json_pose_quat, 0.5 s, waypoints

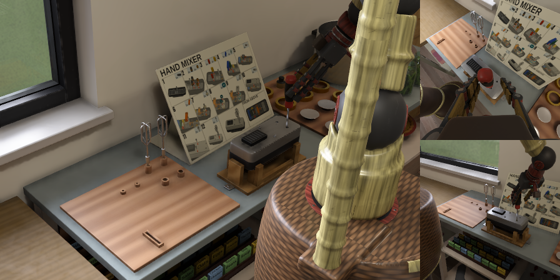R 434 -402 260, 41 38 -83, 68 -73 0, 54. Base. Camera -334 888 1038, 53 -64 -55, -75 -66 5
{"arm": {"position": [0.434, -0.402, 0.260], "rotation": [0.105, -0.890, -0.349, -0.273], "gripper": 0.054}, "base": [0.000, 0.000, 0.000]}

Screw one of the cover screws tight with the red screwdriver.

{"arm": {"position": [0.437, -0.399, 0.260], "rotation": [0.046, -0.925, -0.360, -0.116]}}
